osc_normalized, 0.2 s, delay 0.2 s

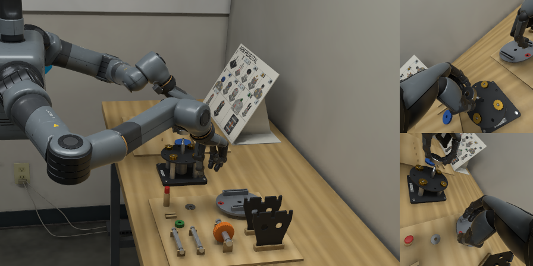R 566 -236 994, 0 1 -100, 76 64 1, 40, tips 16 18 123, 26 75 125, 6 75 125, -13 40 67. L 544 -13 1024, 1 0 -100, -100 0 -1, 34, tips 16 -18 124, 25 -68 125, 6 -69 124, -13 -42 57. Base. Camera 171 -1664 1723, 23 89 -39, 97 -22 6

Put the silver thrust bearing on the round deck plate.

[0.000, 0.000, 0.000, 0.000, 0.000, 0.000, 0.16, 0.000, 0.000, 0.000, 0.000, 0.000, 0.000, 0.000, 0.000, 0.000, 0.000, 0.000, 0.000, 0.001, 0.000, -0.008, 0.000, 0.000, 0.000, 0.60, 0.000, 0.000, 0.000, 0.000, 0.000, 0.000, 0.000, 0.000, 0.000, 0.000, 0.000, 0.000, 0.000, 0.000, 0.000]
